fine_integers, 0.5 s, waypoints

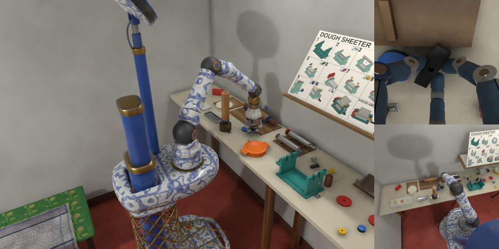R 531 155 27, 0 0 -100, -42 -91 0, 17, tips 0 -22 147, 11 8 146, -11 8 146. Base. Camera -307 -1069 945, 29 81 -51, 92 -38 -7
53074,15491,2651,-30639,6726,-1,1674,0,-2246,14692,1076,804,14570,-1070,775,14575,0,0,0

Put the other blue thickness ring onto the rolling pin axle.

53082,15501,3215,-30640,6727,2,152,0,-1671,14446,786,413,14373,-812,438,14390,-4,1,0
